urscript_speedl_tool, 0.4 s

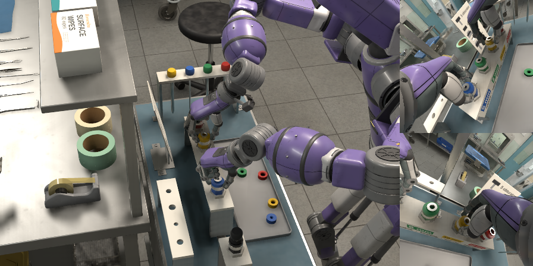R 20 1114 1200, -1 100 0, -100 -1 -3, 25, tips 15 26 125, 24 65 126, 6 67 126, -11 43 56. L 54 1114 1036, 1 100 0, 88 -1 -48, 27, tips 15 -26 124, 23 -68 125, 6 -68 125, -10 -43 56. Base. Camera 1268, 0 68 74, 100 -1 0

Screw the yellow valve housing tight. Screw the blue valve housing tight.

speedl(in_tool([-0.002, 0.000, -0.001, 0.01, 0.00, 1.60]), a=5) # right
rq_move(227) # right
set_thumb([0.000, 0.000, 0.000]) # right
set_index([0.000, 0.000, 0.000]) # right
set_middle([0.000, 0.000, 0.000]) # right
set_ring([0.000, 0.000, 0.000]) # right
speedl(in_tool([0.001, 0.001, 0.002, -0.01, 0.00, 1.59]), a=5) # left
rq_move(223) # left
set_thumb([-0.003, -0.001, -0.001]) # left
set_index([0.000, 0.000, 0.000]) # left
set_middle([0.000, 0.000, 0.000]) # left
set_ring([0.000, 0.000, 0.000]) # left
set_base([0.000, 0.000, 0.000])
